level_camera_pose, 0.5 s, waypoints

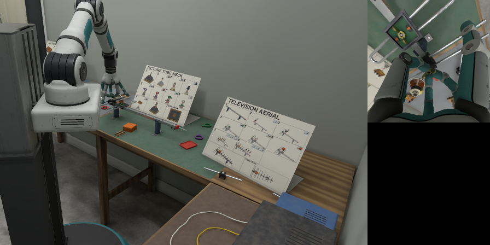R -385 560 1578, 0 100 0, -82 0 57, 9, tips 0 -12 132, 94 -31 143, 7 10 132, -8 10 132, -98 -32 141. Base. Camera 676, 3 40 92, 100 -7 0
R404640645500600500418500557009t500500500i500500500m500500500r500500500l500500500 B500500500

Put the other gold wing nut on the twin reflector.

R404641645500600500418500557000t500504498m498498498r502498499l497499498
